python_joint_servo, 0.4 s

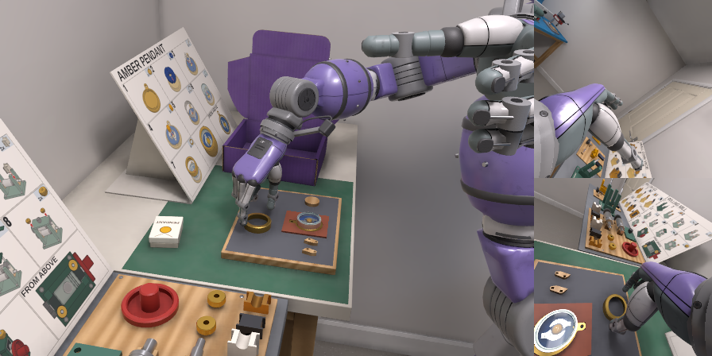R joints 64 36 -57 84 67 -56 -14, 542 -110 49, 0 0 -100, 65 76 0, 40, tips 15 9 124, 15 84 125, 6 44 74, -10 40 66. L joints 48 12 -8 139 -56 -98 102, 434 349 458, 93 36 -2, 36 -93 -3, 96, tips 15 12 123, 21 -106 124, 4 -106 125, -13 -107 122. Torso joints 512. Base. Camera 536 660 540, -1 -88 -48, -100 -2 5
right.servo_j([1.117, 0.633, -1.000, 1.465, 1.169, -0.978, -0.252])
right.gripper.move(0.040)
right.move_thumb(0.015, 0.009, 0.124)
right.move_index(0.015, 0.084, 0.125)
right.move_middle(0.006, 0.044, 0.074)
right.move_ring(-0.010, 0.040, 0.066)
left.servo_j([0.846, 0.212, -0.146, 2.429, -0.983, -1.715, 1.776])
left.gripper.move(0.096)
left.move_thumb(0.015, 0.012, 0.123)
left.move_index(0.021, -0.106, 0.124)
left.move_middle(0.004, -0.106, 0.125)
left.move_ring(-0.013, -0.107, 0.122)
torso.move(0.512)
base.move(0.000, 0.000, 0.000)

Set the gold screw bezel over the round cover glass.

right.servo_j([1.108, 0.629, -1.002, 1.458, 1.161, -0.966, -0.255])
right.move_index(0.015, 0.085, 0.125)
right.move_ring(-0.010, 0.041, 0.066)
left.servo_j([0.846, 0.212, -0.146, 2.429, -0.983, -1.714, 1.777])
